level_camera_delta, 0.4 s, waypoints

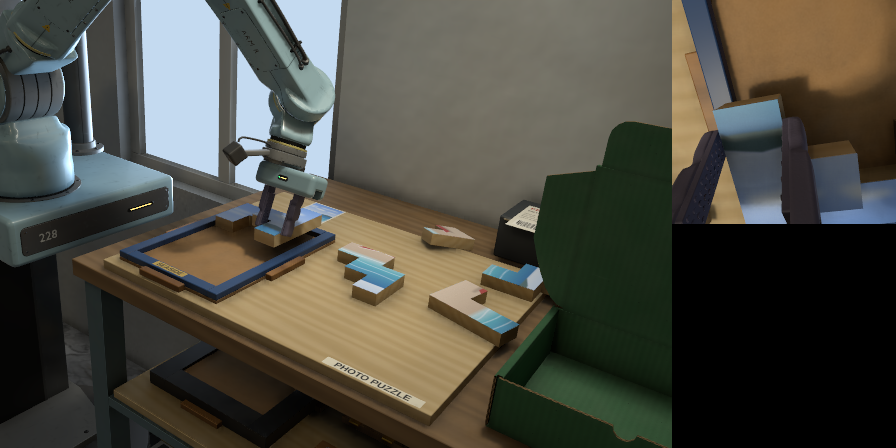R -78 385 922, -22 93 -31, -83 -1 56, 38. Base. Camera 456, 3 38 92, 100 -8 0

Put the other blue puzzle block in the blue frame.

R500511499500499500490 B500500500
